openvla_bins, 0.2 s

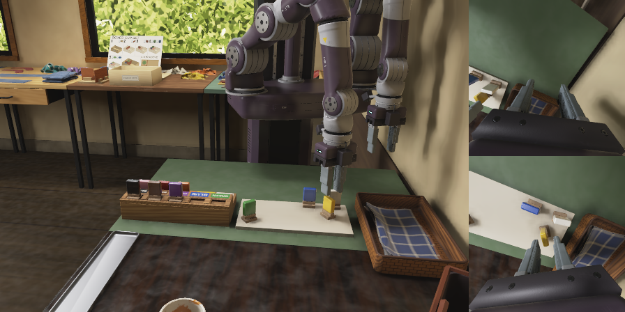R 250 82 991, 0 94 35, 91 -15 38, 28. L 425 -25 1119, 0 93 36, 99 -6 15, 50. Base. Camera 525, 0 -93 -36

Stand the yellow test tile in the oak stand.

128 128 128 128 128 128 76 128 128 128 128 128 128 136 128 128 128
